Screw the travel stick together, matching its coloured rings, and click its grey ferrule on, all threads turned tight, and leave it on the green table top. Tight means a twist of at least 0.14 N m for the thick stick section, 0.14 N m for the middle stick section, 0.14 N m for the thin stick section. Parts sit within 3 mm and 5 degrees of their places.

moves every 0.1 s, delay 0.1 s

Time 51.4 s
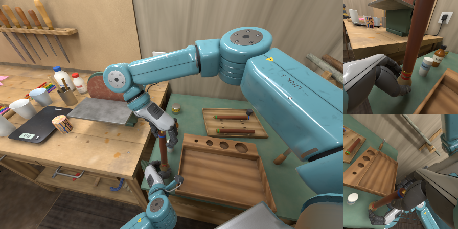C544 R493587316500600501587501451036t515521625i521572626m504572625e538525323 L491639315539567564585500448033t516480624i521432626m504431625e438608226 E478544

hold
hold
hold
R499500501500501500500t500507500i500494500m500495500
R499499502500502500500
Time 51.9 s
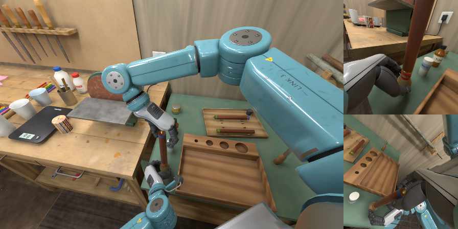C544 R493587316500600500588500453033t515523625i521571626m504571625e537525323 L491639315539567564585500448033t515480624i521432626m504431625e438608226 E478544

R499499502500502500500t500507500i500494500m500495500
Rt500506500i500494500m500495500
R500500500500501500500t500505500i500494500m500495500
Rt500500499i500498499m500495500
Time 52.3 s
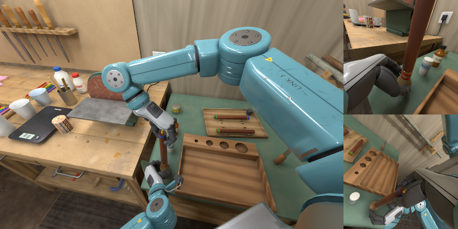C544 R493587316500600500587500451020t515529625i521564626m504564625e537525323 L491639315539567564585500448033t515480624i521432626m504432625e438608226 E478544

R501500500500501500500i500499499m500495500
R500500500500502500500t500507499i500495499m501499500
R500500500500505500500t501516497i500490498m501499499e500497500
R500500500500509500500t502520495i500488497m500497498e501492499
